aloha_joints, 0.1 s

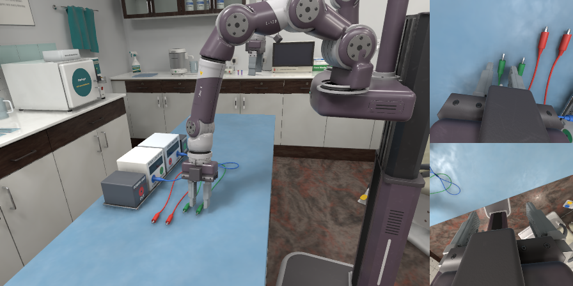R joints -8 8 15 115 -1 39 9, 395 -143 332, 6 0 -100, 0 -100 0, 94. L joints 27 57 30 79 -49 15 117, 405 414 28, -3 21 -98, 99 11 -1, 32. Torso joints 876. Base. Camera 86 1001 482, 38 -85 -37, -92 -39 -4
[0.470, 0.986, 0.530, 1.378, -0.862, 0.269, 2.046, 0.34, -0.143, 0.133, 0.254, 2.009, -0.019, 0.684, 0.156, 1.00, 0.876, 0.000, 0.000, 0.000]

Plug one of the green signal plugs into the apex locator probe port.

[0.470, 1.008, 0.553, 1.341, -0.895, 0.260, 2.081, 0.34, -0.142, 0.131, 0.255, 2.010, -0.019, 0.684, 0.156, 1.00, 0.876, 0.000, 0.000, 0.000]
